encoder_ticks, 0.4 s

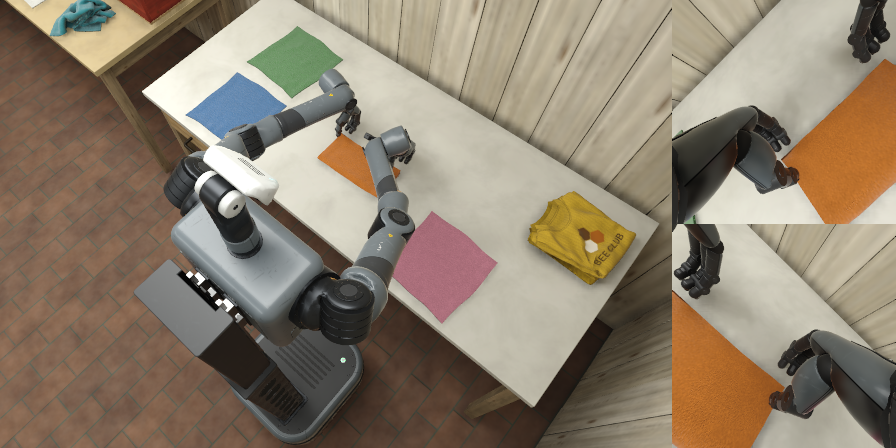R joints 63 -1 -73 37 47 -51 50, 661 86 856, -21 1 -98, 96 17 -21, 37, tips 17 20 123, 26 74 124, 6 73 124, -15 71 121. L joints 42 30 -32 54 47 -70 10, 650 294 856, -42 1 -91, -90 10 42, 36, tips 17 -21 124, 26 -73 125, 6 -73 124, -15 -73 121. Torso joints 761. Base. Camera -95 -410 2230, 30 32 -90, 66 -75 -4
2767,2042,1222,2466,2587,1470,2616,37,17,20,123,26,74,124,6,73,124,-15,71,121,2527,2394,1681,2660,2581,1246,2159,36,17,-21,124,26,-73,125,6,-73,124,-15,-73,121,761,0,0,2048

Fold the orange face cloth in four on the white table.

2756,2070,1223,2517,2571,1463,2628,37,17,19,123,26,73,124,6,74,124,-15,74,121,2511,2404,1686,2690,2575,1247,2166,36,17,-20,123,26,-73,124,6,-73,124,-15,-74,121,762,0,0,2048
